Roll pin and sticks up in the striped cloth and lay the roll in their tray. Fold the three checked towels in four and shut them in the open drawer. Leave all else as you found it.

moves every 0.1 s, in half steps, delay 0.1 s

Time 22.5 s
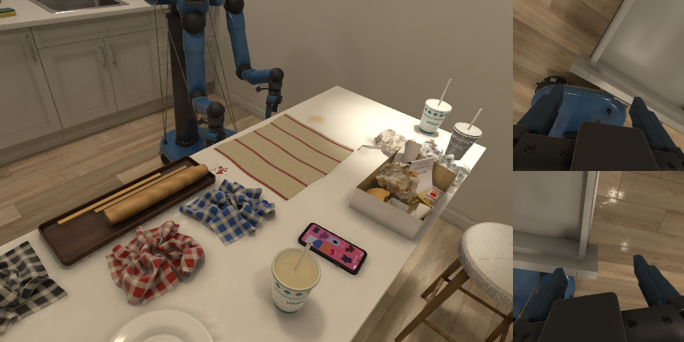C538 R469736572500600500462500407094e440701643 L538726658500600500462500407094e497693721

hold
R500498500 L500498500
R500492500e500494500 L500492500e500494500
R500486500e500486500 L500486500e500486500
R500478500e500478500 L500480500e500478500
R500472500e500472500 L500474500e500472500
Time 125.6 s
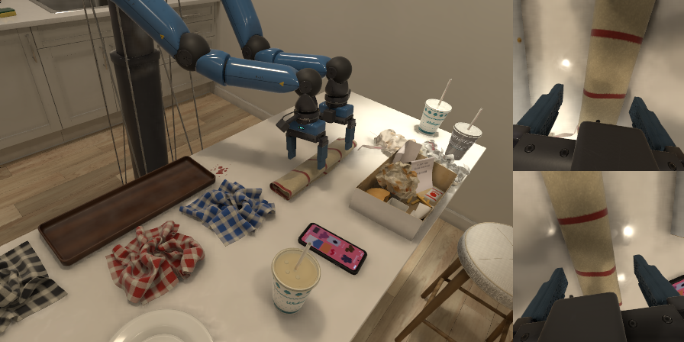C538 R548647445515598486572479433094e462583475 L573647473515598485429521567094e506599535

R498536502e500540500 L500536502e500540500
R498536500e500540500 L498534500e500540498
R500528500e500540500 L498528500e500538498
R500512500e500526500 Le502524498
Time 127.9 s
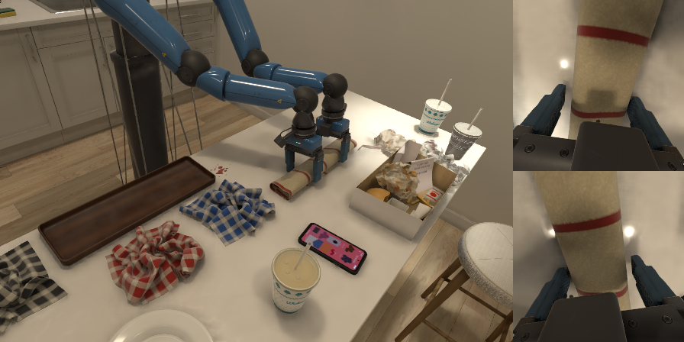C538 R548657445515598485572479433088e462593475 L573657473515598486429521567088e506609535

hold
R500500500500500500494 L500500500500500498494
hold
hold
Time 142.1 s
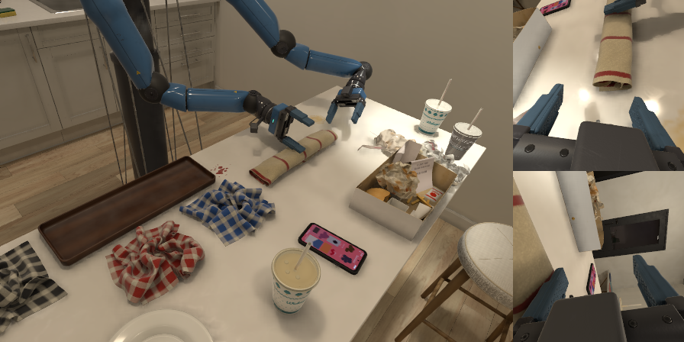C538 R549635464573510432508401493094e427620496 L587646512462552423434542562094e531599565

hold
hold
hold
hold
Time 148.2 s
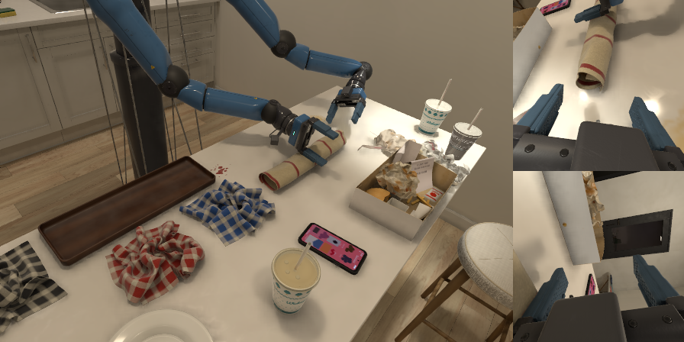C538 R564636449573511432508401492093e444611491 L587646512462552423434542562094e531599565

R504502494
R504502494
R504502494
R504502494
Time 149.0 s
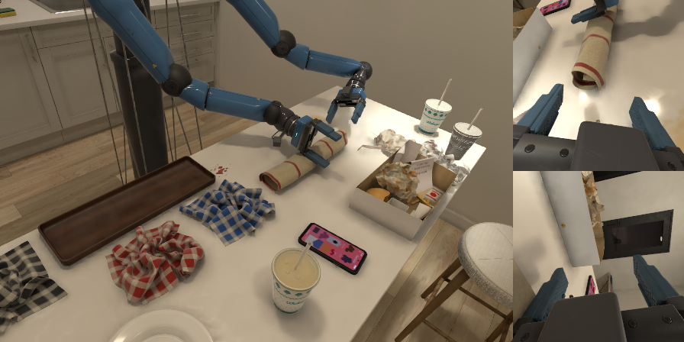C538 R566636448573511432508401492093e446610491 L587646512462552423434542562094e531599565

R504500494
R504500494
R504500494
R504502494
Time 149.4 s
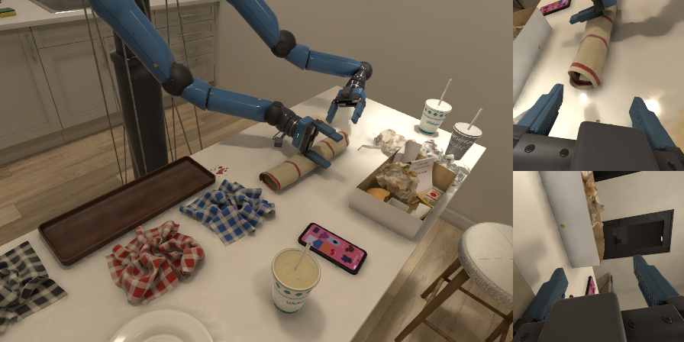C538 R567636447573512432508401492093e447609490 L587646512462552423434542562094e531599565

R506502494
hold
R504502494
R506502494
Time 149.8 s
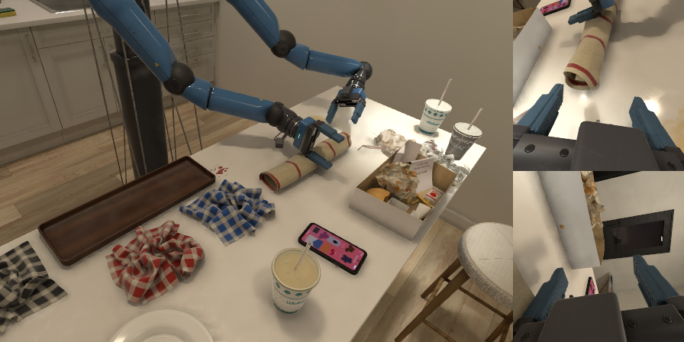C538 R568636446573512432508401492093e449608490 L587646512462552423434542562094e531599565

R506502494
R504500494
R504500494
R504502494
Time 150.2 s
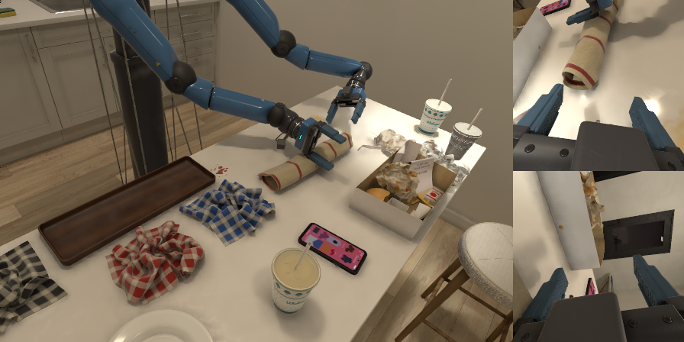C538 R569636445573512432508401492093e450607489 L587646512462552423434542562094e531599565

hold
R502502496
hold
hold
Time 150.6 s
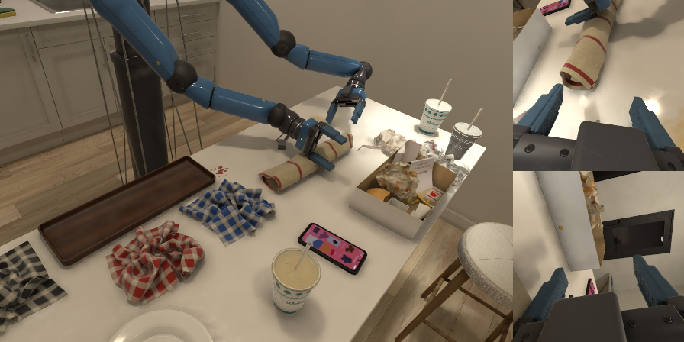C538 R570636444573512432508401492093e451606489 L587646512462552423434542562094e531599565

hold
hold
hold
hold
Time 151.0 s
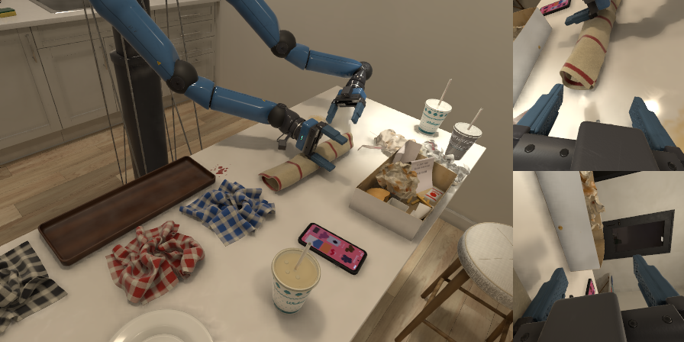C538 R570636444573512432508401492093e451606489 L587646512462552423434542562094e531599565

hold
hold
L502494496504498496500
L504484494510494491500
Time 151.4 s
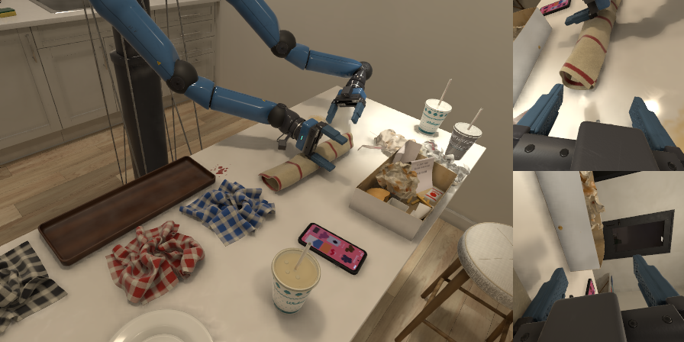C538 R570636444573512432509401492093e451606489 L587645512463553424434543562094e530600565

L503476488515490485500
L501472484517488481500
L499472480519486481500
L499476476519486481500
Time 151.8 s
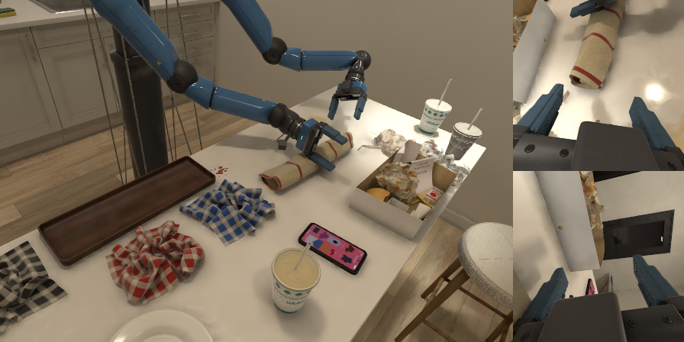C538 R570636444573511432508401492093e451606489 L587639509478567429434543561094e522607563

L497482474519488479500
L492484468519488479500
L488486463519486481500
L484488459519486481500
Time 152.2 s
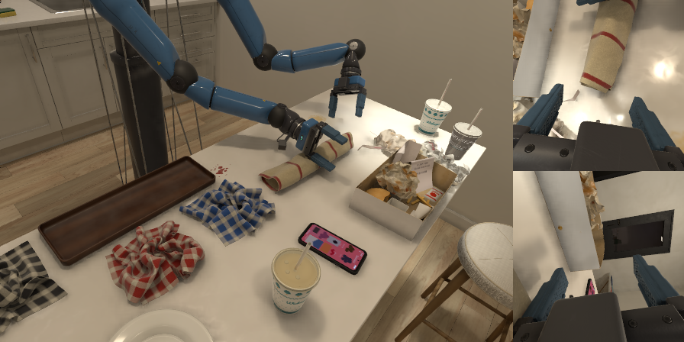C538 R570636444573511432508401492093e451606489 L586636503494578437435544561094e516611560

L482488455519486481500
L477488453519486481500
L475492451519486481500
L475496449519486481500
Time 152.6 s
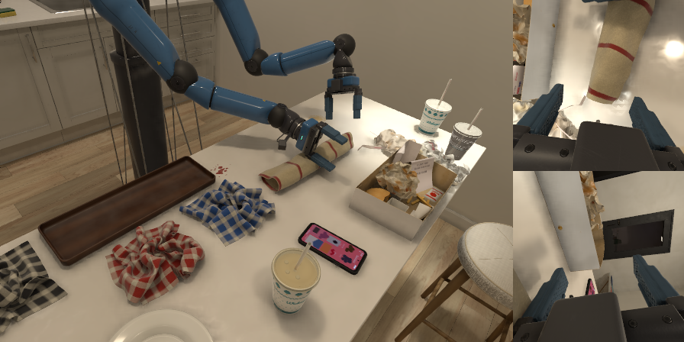C538 R570636444573511432508401492093e451606489 L581633492514586451434545560094e507615552

L471508449521486481500
L469518450519488481500
L474522457515490485500
L480522469511492489500
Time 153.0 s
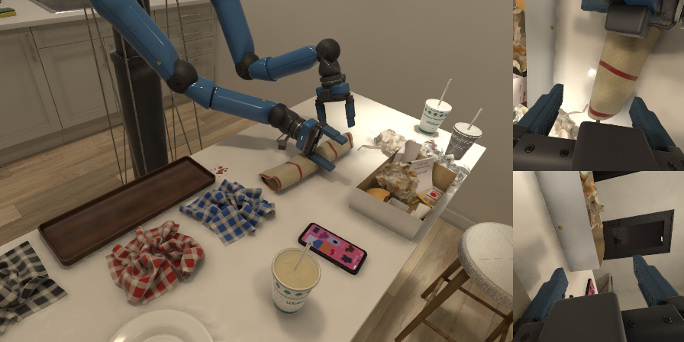C538 R570636444573511432508401492093e451606489 L574636481530589466435545561094e499617546

L489516485506496494500
hold
L500500500
hold
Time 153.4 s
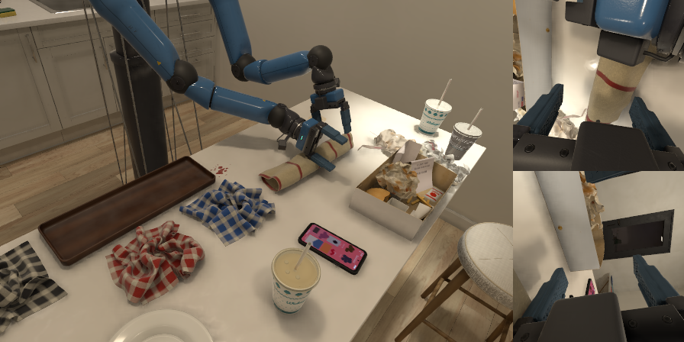C538 R570636444573511432508401492093e451606489 L573638479534589469435546561094e497617546

hold
L504504498506500506500
L508506494511502511500
L510510491517502517500
L510516493521504521500
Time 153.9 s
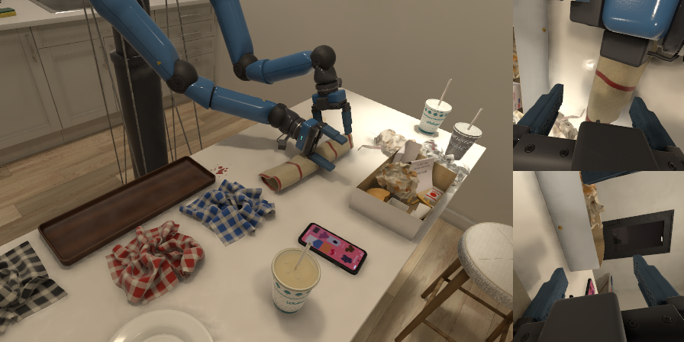C538 R570636444573511432508401492093e451606489 L574639479528592474433538563094e502613541

L506520494523504523500
L504520496523504523500
L500524498519504519500
L500530500515504517500
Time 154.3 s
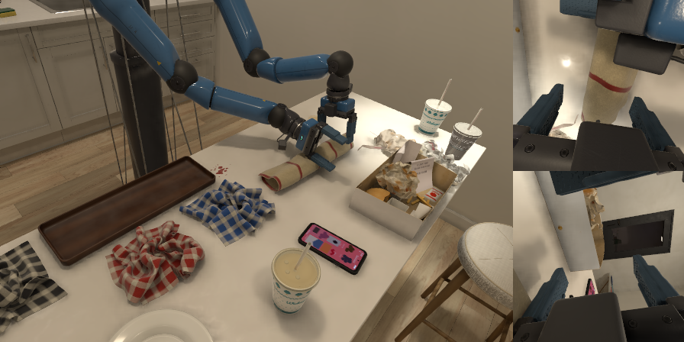C538 R570636444573511432508401492093e451606489 L575643478511599490430515570094e511605534

L500534502515504515500
L500532502513504513500
L500532500506502508500
L502530498502500502500
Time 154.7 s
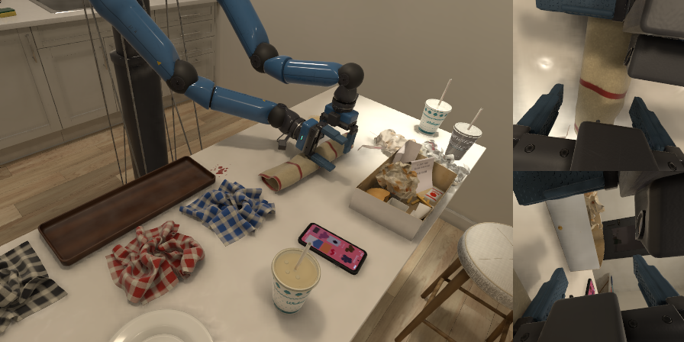C538 R570636444573511432508401492093e451606489 L575650478500600500432500573094e515600530

L502522500
L500514500
L500508500
hold
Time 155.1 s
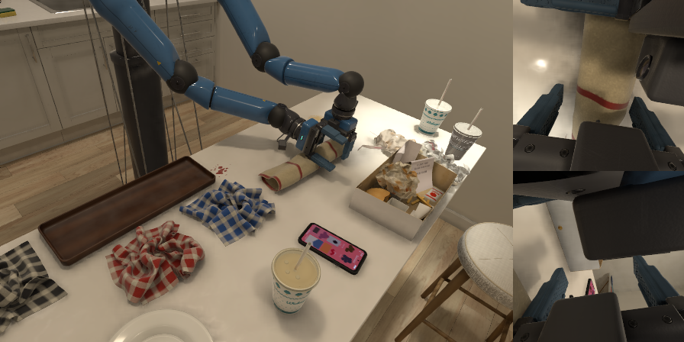C538 R570636444573511432508401492093e451606489 L575655478500600500432500573094e515601530

hold
L502502498500500500492
L502502498500500500484
L502500498
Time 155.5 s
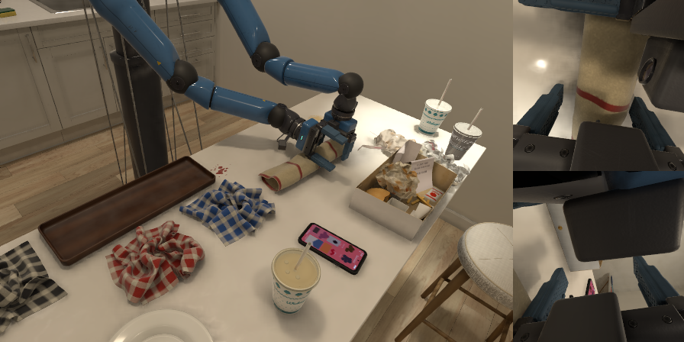C538 R570636444573511432508401492093e451606489 L575655478500600500432500573094e515600530

L504500498500500500476
L504500498
L502500498500500500493
L502500498
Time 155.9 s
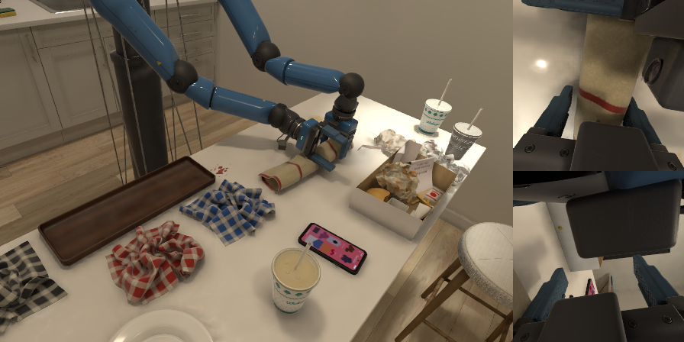C538 R570636444573511432508401492093e451606489 L575655477500600500432500573063e515600530

L502500498500500500494
hold
hold
L502500498500500500494
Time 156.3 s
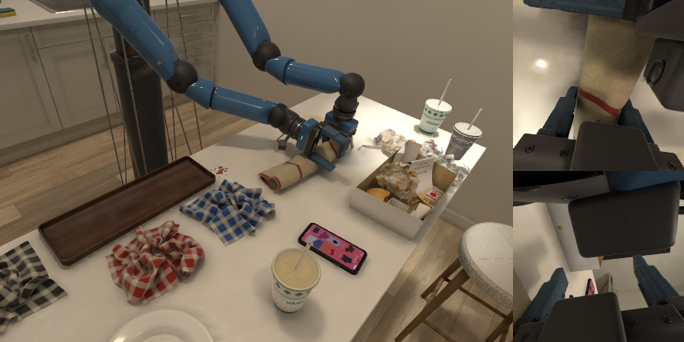C538 R570636444573511432508401492093e451606489 L575655477500600500432500573057e515600529

hold
hold
hold
R498502500 L500502500500500500495
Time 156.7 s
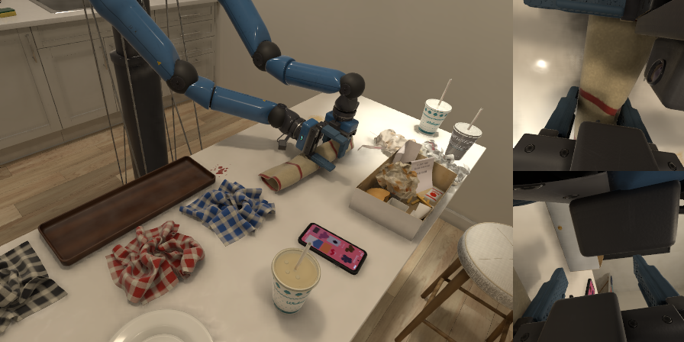C538 R570636444573511432508401492093e451606489 L576655477500600500432500573054e516599529

hold
hold
hold
hold
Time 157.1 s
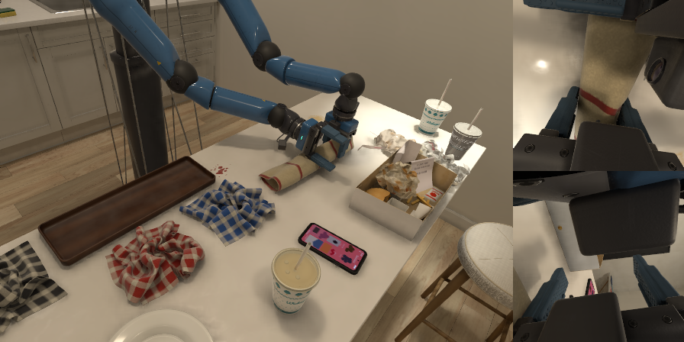C538 R570636444573511432508401492093e451606489 L576655477500600500432500574054e515599529

hold
hold
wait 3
L502502498500498500514
L500502498500498500505
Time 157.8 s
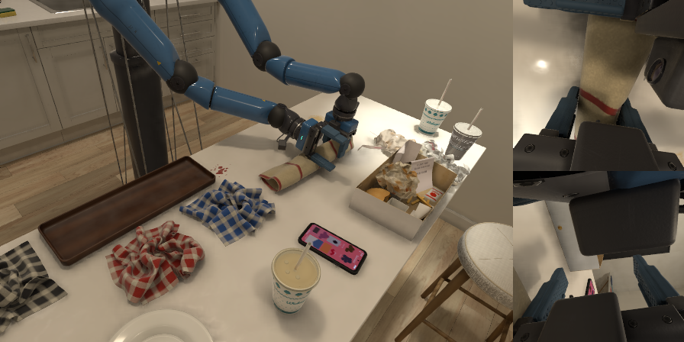C538 R570636444573511432508401492093e451606489 L576655477500600500432500573054e516599529

hold
hold
L502500500
hold
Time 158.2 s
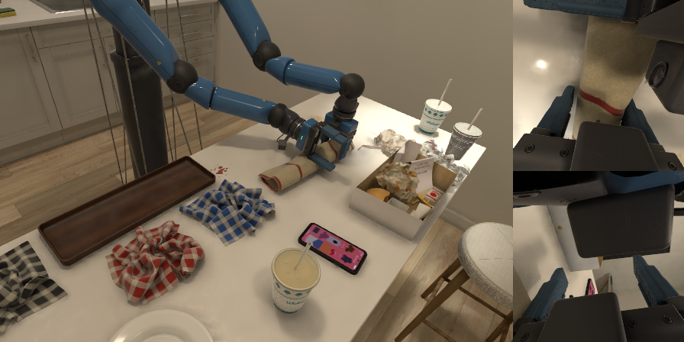C538 R570636444573511432508401492093e451606489 L575655477500600500432500573060e515599529

L502500500
L502504500
L502508500
L500510500
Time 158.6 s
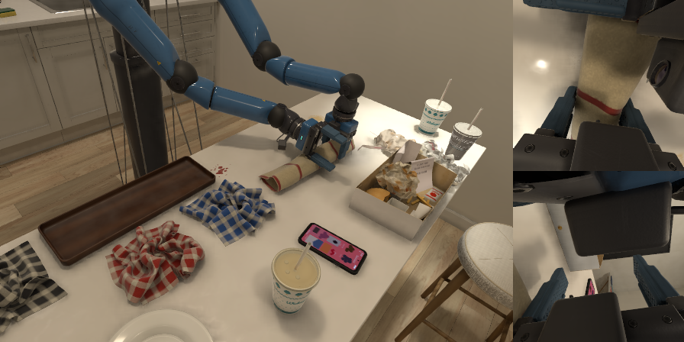C538 R570636444573511432508401492093e451606489 L576656477500600500432500573060e515599529

L500512498
L500512498
L500510500
R502500500500500500500 L500500500
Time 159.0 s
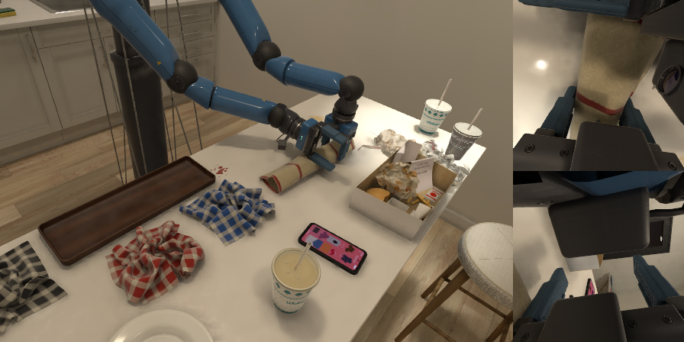C538 R570636444573511432508401492093e451606489 L575657477500600500432500573060e515599529

hold
R502500498 L502502498
hold
hold
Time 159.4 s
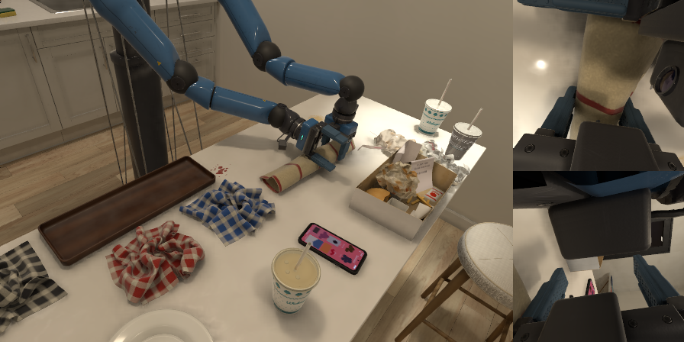C538 R570636444573511432508401492094e451606489 L576657477500600500432500573060e515599529

hold
hold
L500500498500500500490
L500500498500500500490
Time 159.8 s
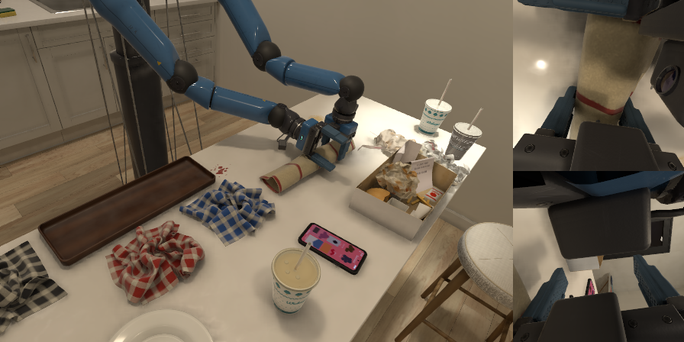C538 R570636444573511432508401492094e451606489 L575657477500600500432500573060e515599529

L500500500500500500490
hold
L502500498498500498490
L502502498498500498490
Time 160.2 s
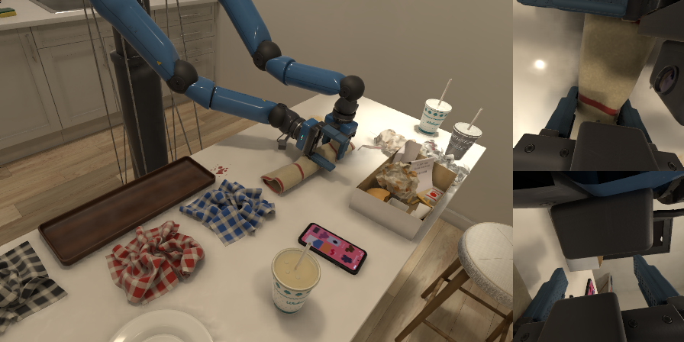C538 R570636444573511432508401492094e451606489 L575657477500600500431499573053e515599529

L502502498498500500490
L502502498500500500490
hold
L500502500
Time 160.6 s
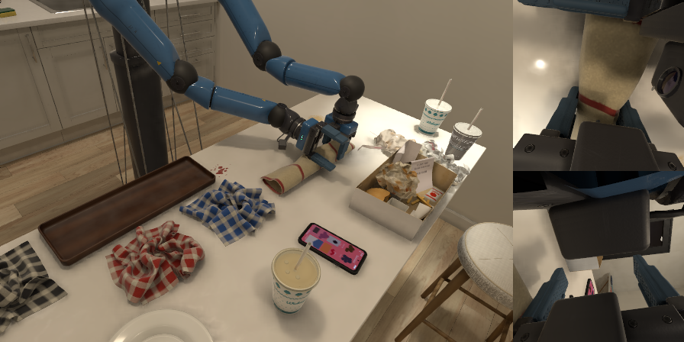C538 R570636444573511432508401492093e451606489 L575657477500600501431499573053e516599529

hold
hold
hold
hold
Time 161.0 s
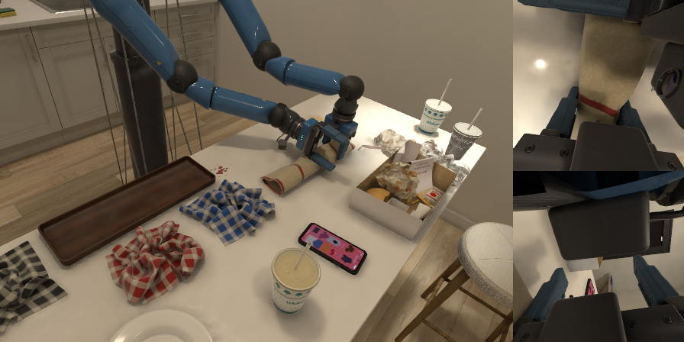C538 R570636444573511432508401492093e451606489 L575657477500600500431500573053e516599529

hold
hold
hold
hold
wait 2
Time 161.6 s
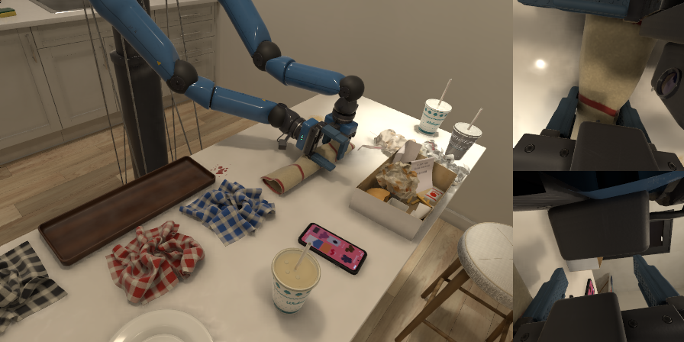C538 R570636444573511432508401492093e451606489 L575657477500600500431500573052e515599529

hold
hold
hold
hold
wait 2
